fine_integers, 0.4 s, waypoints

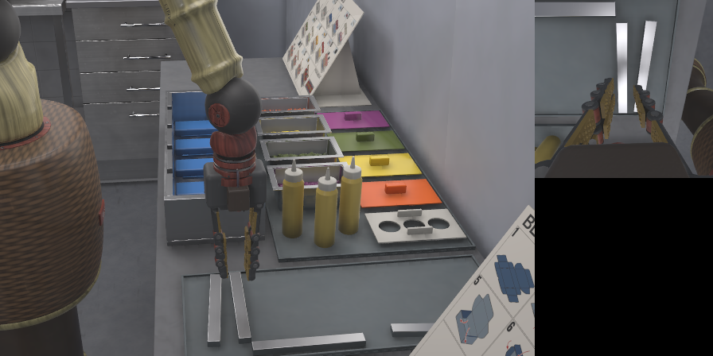R 457 -275 85, 0 0 -100, -100 -8 0, 29. Base. Camera 424 -1225 749, 8 88 -47, 100 -8 1
45685,-27548,8453,-23099,21212,2,2950,0,0,0

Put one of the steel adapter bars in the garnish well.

46219,-28860,2904,-22759,21606,-139,2950,2,-5,0
